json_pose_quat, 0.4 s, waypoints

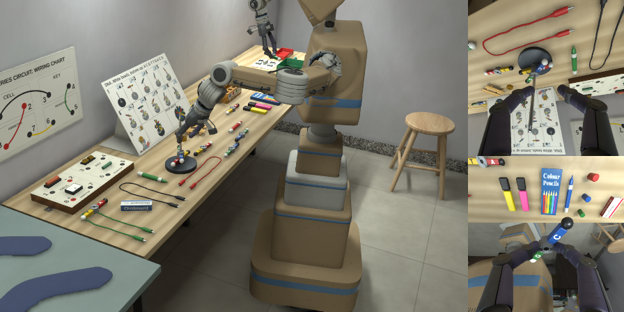R 258 -281 235, -35 10 -93, -31 -95 1, 18, tips 0 -17 145, 0 18 146. L 467 461 153, 44 -26 -86, 52 85 0, 38, tips 0 27 145, 0 -27 146. Base. Camera 77 1894 910, 13 -86 -49, -98 -17 3
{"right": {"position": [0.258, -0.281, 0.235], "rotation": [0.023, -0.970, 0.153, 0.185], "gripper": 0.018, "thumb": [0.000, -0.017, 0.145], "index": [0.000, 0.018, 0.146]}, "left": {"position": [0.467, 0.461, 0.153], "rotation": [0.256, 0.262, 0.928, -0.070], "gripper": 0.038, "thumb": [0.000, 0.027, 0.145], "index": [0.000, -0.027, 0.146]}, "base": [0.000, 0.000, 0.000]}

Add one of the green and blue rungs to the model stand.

{"right": {"position": [0.259, -0.278, 0.235], "rotation": [0.022, -0.970, 0.153, 0.185], "gripper": 0.004, "thumb": [0.000, 0.004, 0.136], "index": [0.000, -0.016, 0.128]}, "left": {"position": [0.467, 0.464, 0.151], "rotation": [0.256, 0.262, 0.928, -0.072], "thumb": [0.000, 0.028, 0.145], "index": [0.000, -0.028, 0.146]}, "base": [0.025, 0.078, 0.031]}
